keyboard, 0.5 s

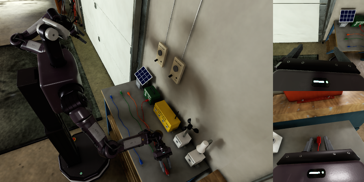R 267 1033 318, 32 57 -76, -92 0 -38, 36. L -393 676 1217, 58 77 25, 35 4 -94, 110. Base. Camera 1909, 5 73 69, 100 -7 0

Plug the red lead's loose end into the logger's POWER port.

R> d3 f15 s6
